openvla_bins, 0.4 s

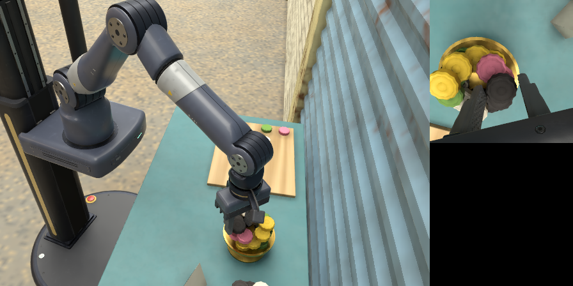R 55 188 828, -5 75 66, -87 29 -40, 43. Base. Camera 792, 5 -75 -65

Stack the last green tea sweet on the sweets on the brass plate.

130 112 120 129 129 127 112 128 128 128
